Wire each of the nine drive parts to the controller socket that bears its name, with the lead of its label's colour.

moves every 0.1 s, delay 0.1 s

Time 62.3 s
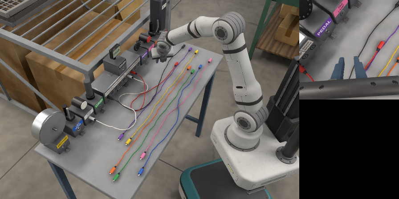C548 R517758554493591542599500517022e575652476

R526505513500519500500
R526505514500519500500
R526506514500519500500
R526506514500519500500
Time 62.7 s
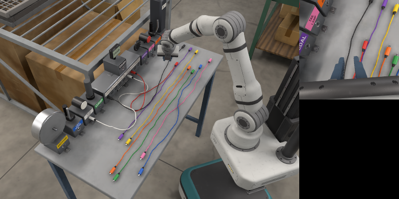C548 R528760559504591542599500490022e575653479

R524509513500518500500
R520513514500517500500
R515516512500515500500
R510516509500511499500
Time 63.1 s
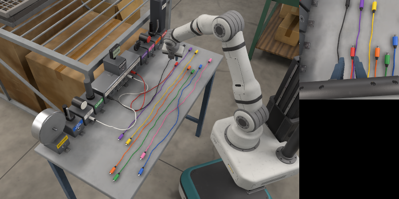C548 R537763565514591540593501465022e575655484

R505511506500506499500
R501506503500502500500
hold
hold
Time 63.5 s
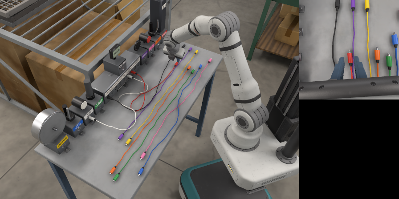C548 R540768568519591538589500455022e573658488

hold
R501507501500501500500
R502513502
R502515503
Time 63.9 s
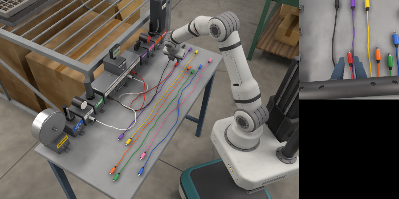C548 R540770568519591538589500454022e573659489

R501512502
R500511500
R500510500
R500506500
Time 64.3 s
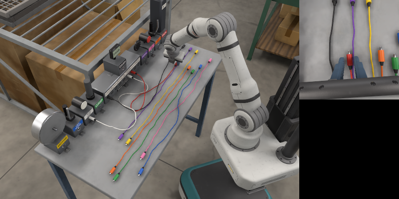C548 R540775568519591538589500454022e571661491

hold
hold
R500500500500500500478
hold
hold
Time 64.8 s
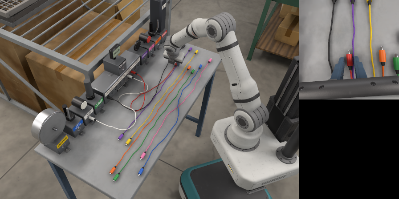C548 R540776568519591538589500454022e571662492

hold
hold
hold
hold
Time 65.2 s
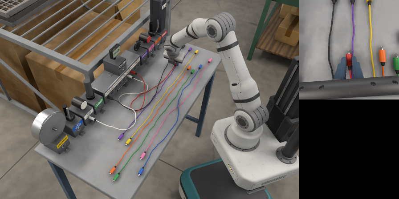C548 R540776568519591538589500454012e571662492

hold
R500492500499497500500
R500484501500494500500
R500475505500489500500
R500474509500485500500
